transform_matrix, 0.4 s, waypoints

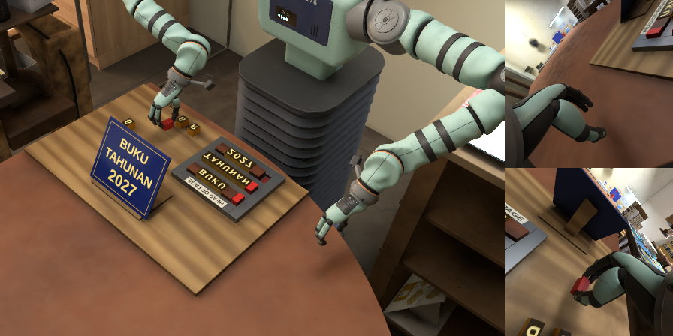R 396 -174 824, -2 1 -100, 98 -22 -2, 25, tips 13 19 104, 18 57 105, 4 58 105. L 409 370 838, 0 0 -100, -97 26 0, 43, tips 12 -12 104, 17 -67 105, 3 -67 105. Base. Camera 1137 648 1771, -58 -41 -71, -64 76 9
right matrix: 0.216 0.976 -0.019 0.396 0.976 -0.216 0.008 -0.174 0.003 -0.020 -1.000 0.824; gripper: 0.025; thumb: 0.013 0.019 0.104; index: 0.018 0.057 0.105; middle: 0.004 0.058 0.105
left matrix: -0.257 -0.966 0.002 0.409 -0.966 0.258 0.002 0.370 -0.002 -0.001 -1.000 0.838; gripper: 0.043; thumb: 0.012 -0.012 0.104; index: 0.017 -0.067 0.105; middle: 0.003 -0.067 0.105
base: 0.000 0.000 0.000

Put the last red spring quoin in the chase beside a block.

right matrix: 0.139 0.989 -0.053 0.373 0.990 -0.139 0.009 -0.065 0.001 -0.053 -0.999 0.824; gripper: 0.011; thumb: 0.013 0.033 0.101; index: 0.018 0.047 0.103; middle: 0.003 0.054 0.104
left matrix: -0.243 -0.970 0.003 0.409 -0.970 0.243 -0.002 0.370 0.001 -0.003 -1.000 0.839; thumb: 0.013 -0.012 0.104; middle: 0.003 -0.068 0.105
base: 0.000 0.001 0.000
